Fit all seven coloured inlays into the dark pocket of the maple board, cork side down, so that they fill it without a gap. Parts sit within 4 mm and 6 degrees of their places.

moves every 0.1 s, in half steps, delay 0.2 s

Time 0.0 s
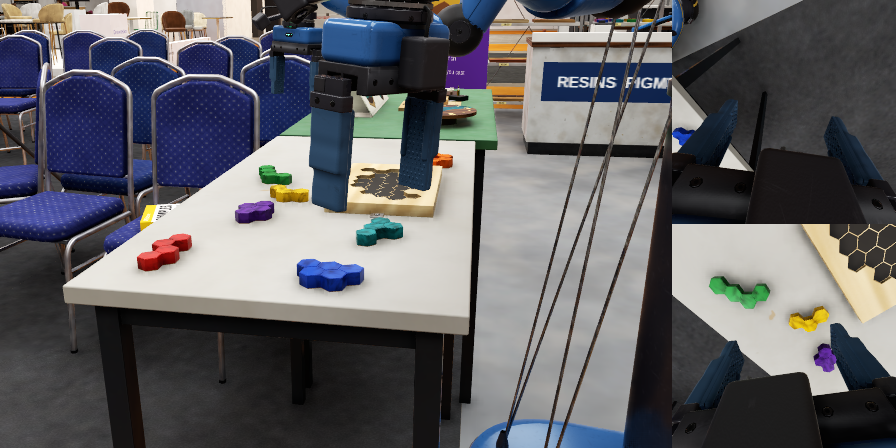C518 R478547598494600499577504436094e556516593 L507538383492600500432495427094e569494436

hold
B502500496
B506499484
B512497468
B518496454
B523495444
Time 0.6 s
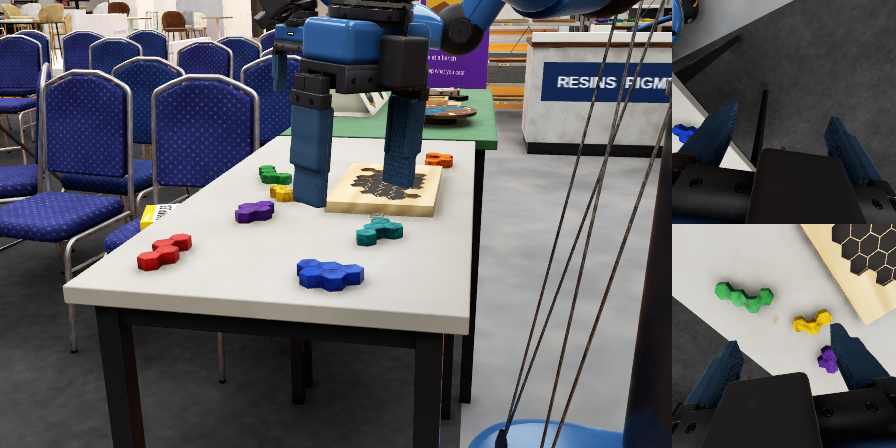C518 R479546602494600500575505434094e556516594 L501537386492600500429495429094e566494437

B526494436
B527493431
L501498502 B526493431
B525494435
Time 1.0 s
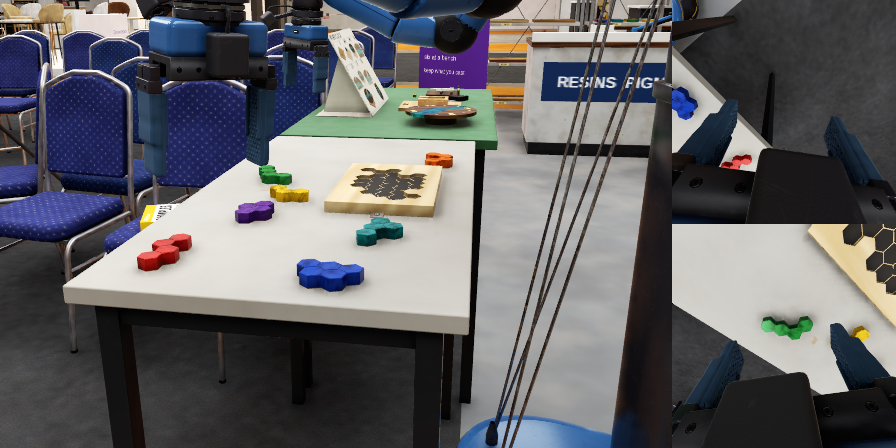C518 R482547634494600501559504420094e557516611 L458538419493600502416495445094e532494455

B522495443
B517496454
B512497468
B506499483
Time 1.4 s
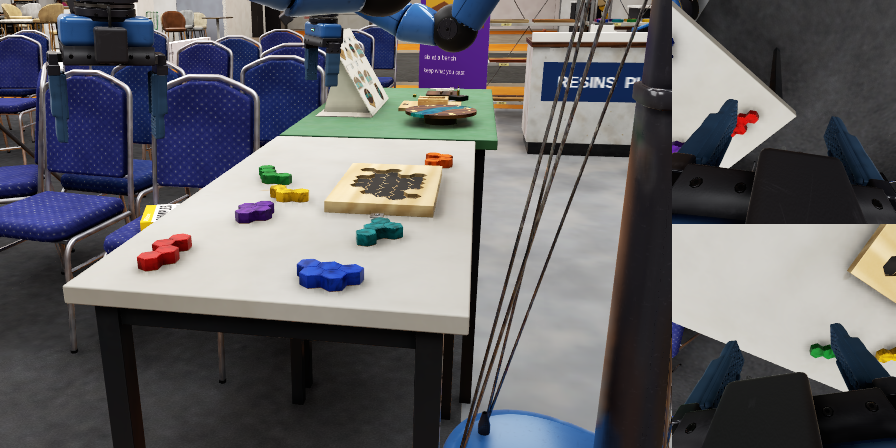C518 R490547659494600502545504411094e560516621 L432538450493600502409495460094e513493471

hold
hold
hold
R502498499
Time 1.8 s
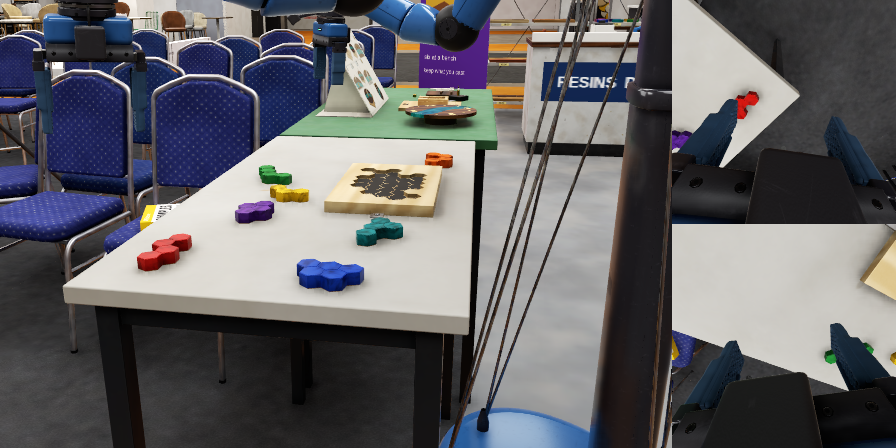C518 R493547665494600502541504409094e562516626 L425538459493600503407495464094e505493479

hold
hold
R494502491499500503487
R494498474499500507500
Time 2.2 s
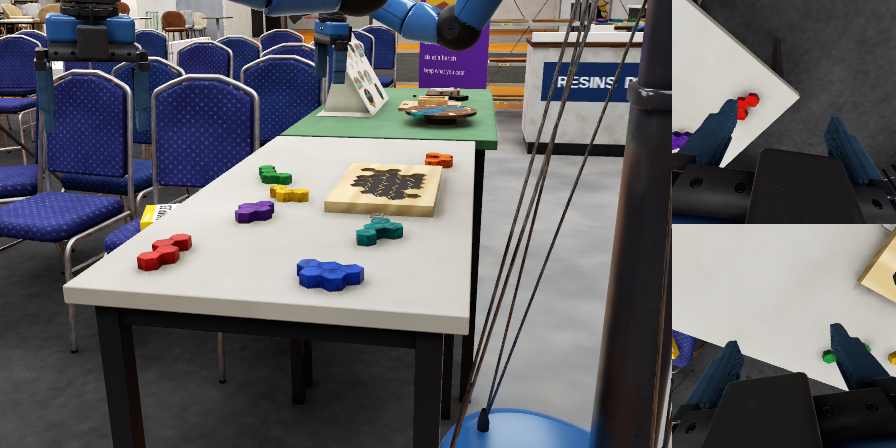C518 R493547664494600502541504409094e562516626 L426538458493600503407495464094e505494479

R488498449499500513500
R480500428497498519500
R471504408495498524500
R465508393493498526500
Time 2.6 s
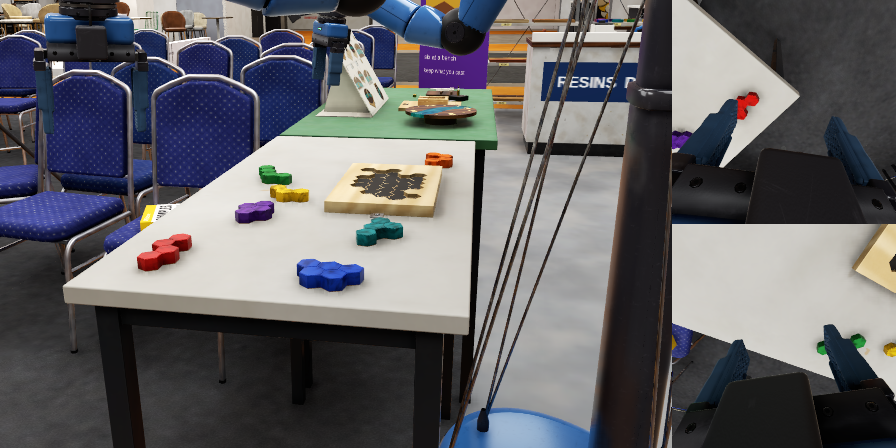C518 R490547654485599501541507409081e565519621 L426538458493600503407495464094e505494479

R463512388493498526500
R462514386493498526500
R466516384492498523500
R469520385490498519500
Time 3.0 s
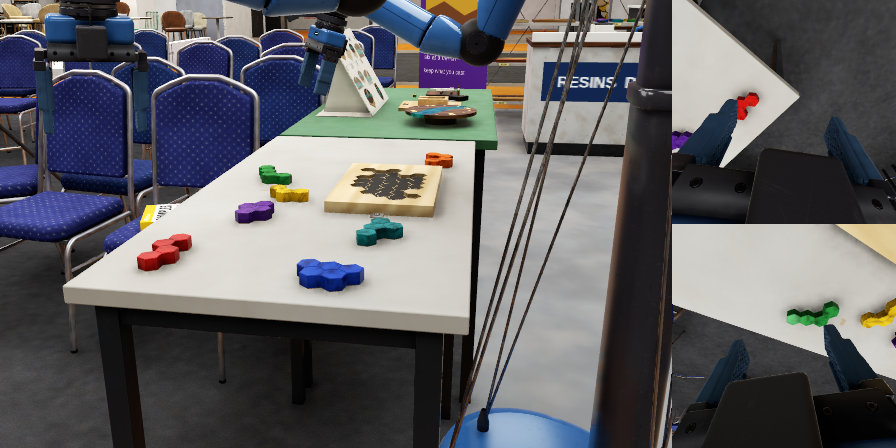C518 R483549633468595497541511409081e571522613 L426538458493600503407495464094e505494479

R468528388489498515500
R468534390490498513500
R469542392491498510500
R472552395490496506500
